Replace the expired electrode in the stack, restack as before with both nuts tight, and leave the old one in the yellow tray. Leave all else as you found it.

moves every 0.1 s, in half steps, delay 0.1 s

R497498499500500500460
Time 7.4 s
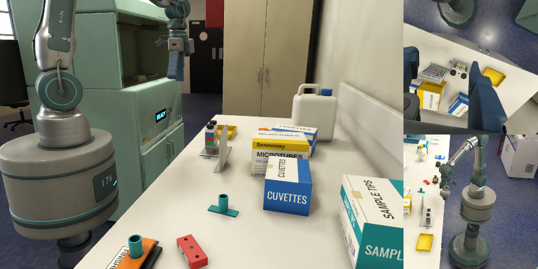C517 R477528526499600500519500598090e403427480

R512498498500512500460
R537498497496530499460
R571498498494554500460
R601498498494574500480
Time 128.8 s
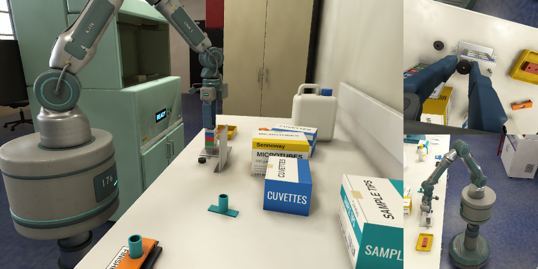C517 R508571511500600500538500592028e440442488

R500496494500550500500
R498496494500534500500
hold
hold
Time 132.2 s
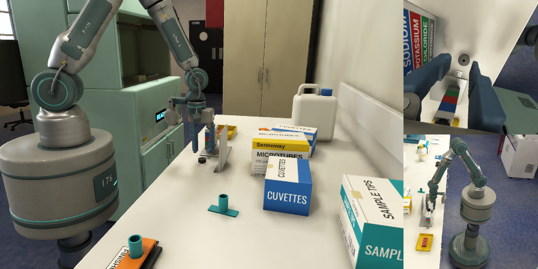C517 R494587487500600500404500527040e443442479

R501542504500542500500
R500538500
R499528498
R499516498502500499479
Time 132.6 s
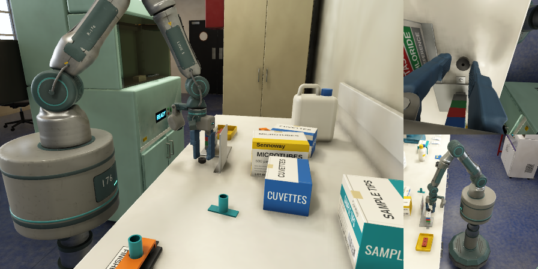C517 R495594488500600499413500550040e449447480

R501506497
hold
hold
hold
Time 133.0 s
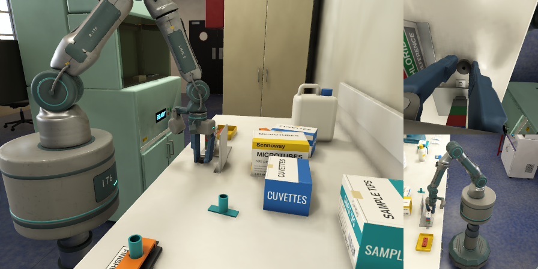C517 R495596488500600500413500550028e451448480

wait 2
R499472498
R499440498
R497404499
R496382501
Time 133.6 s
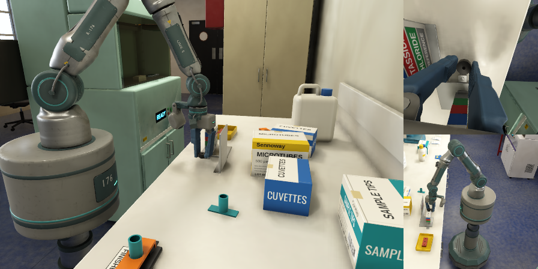C517 R495589488500600500413500550028e447445480

R503368514
R510370535
R523404572
R534444609
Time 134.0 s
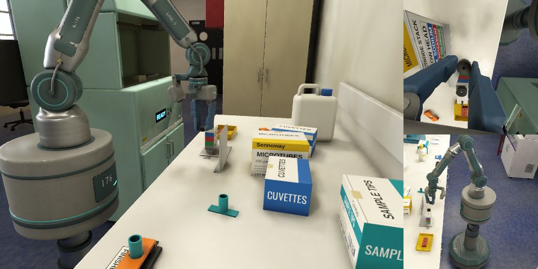C517 R496565492501600500413501550028e430435478

R542482631
R542502631
R530522602
R519532565
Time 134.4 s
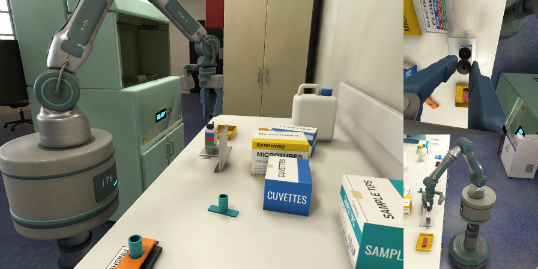C517 R505561517500600499413500550028e434438488

R508524529
R501510508
hold
hold
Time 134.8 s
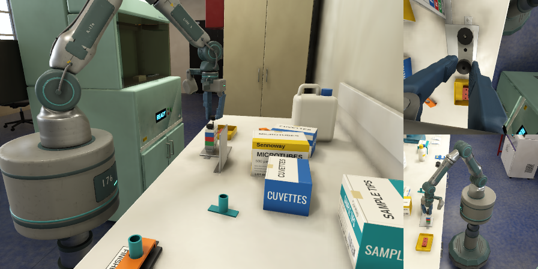C517 R507566522500600500413500550028e438442492

hold
R497500499
R498504501
R498508501
R499508498
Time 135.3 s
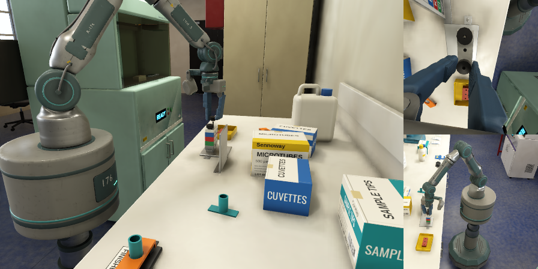C517 R507566523500600500413500550028e438442493

R499508498
R497508497
R497508499
R497508499
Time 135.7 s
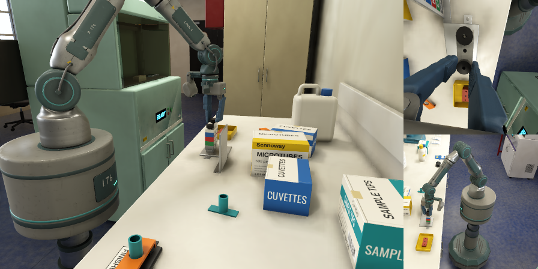C517 R507569523500600500413500550028e440443493

R497506499
hold
hold
R500500500500528500500
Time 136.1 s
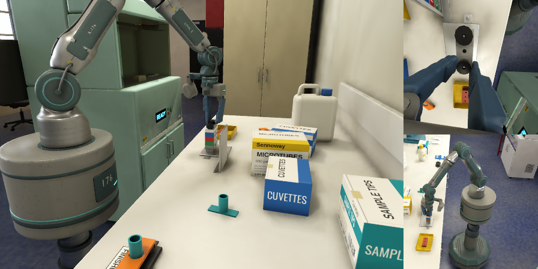C517 R507570523500600500413500549028e440444494

R501500502500558500500
R504500505500592500500
R508500506500614500500
R511500502500626500500
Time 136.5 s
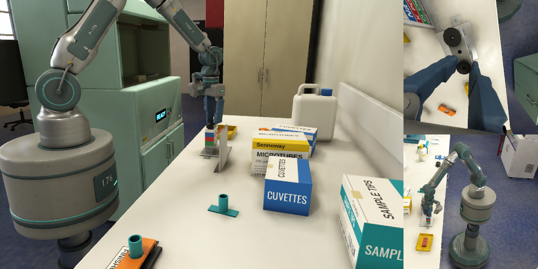C517 R508570524500600500443500582028e441444494

R513500500502628499500
R512500498502628499500
R513500493500630500500
R511500490500630500500
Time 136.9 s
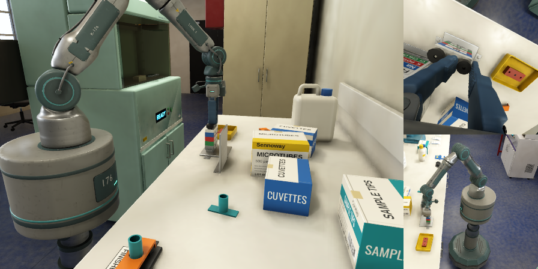C517 R511570524500600500527500596028e443446495

R511500488500630500500
R507500485499630498500
R505500483499630498500
R502500482499628498500
